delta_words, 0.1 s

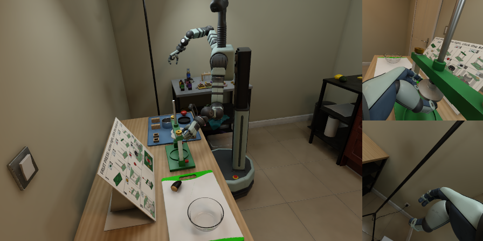R -95 375 1891, -7 99 -9, -100 -7 -1, 40, tips 12 13 104, 20 66 105, 6 66 105, -8 34 55. L -50 553 921, -88 48 -4, -4 1 100, 32, tips 10 -8 104, 12 -68 105, 5 -36 60, -8 -34 53. Base. Camera 1529, -3 45 89, 100 7 0

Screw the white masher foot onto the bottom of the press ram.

R right 0 tipaway 0 close 1t500500500i500500500m500501500r500500500 L left 1 up 5 away 3 ccw 13 tipright 1 close 17t504482498i503517497m500500498r500500499 B500500500
